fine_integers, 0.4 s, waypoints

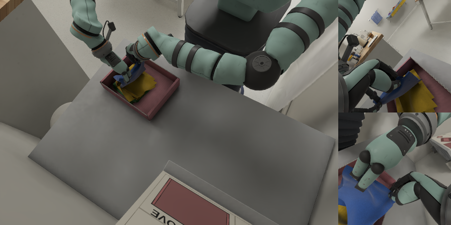R 451 -190 939, 0 0 -100, 18 98 0, 0, tips 14 37 102, 18 48 104, 3 48 104. L 372 -189 939, 0 0 -100, -1 100 0, 0, tips 13 -37 102, 18 -49 104, 4 -49 104. Base. Camera 674 181 1598, -28 -23 -93, -57 82 -3
45050,-19006,93910,-2842,-31272,-23,0,1404,3714,10216,1799,4848,10433,335,4841,10423,37226,-18888,93944,-119,31404,-54,0,1283,-3678,10226,1754,-4866,10443,393,-4883,10408,0,0,0

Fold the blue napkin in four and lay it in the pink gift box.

45132,-16923,92673,-2847,-31289,-24,0,1429,4782,9773,1717,3856,10029,363,4432,10235,37327,-16776,92601,-111,31412,-20,0,1503,-4872,9717,1695,-3857,10040,403,-4491,10234,1,-2,1
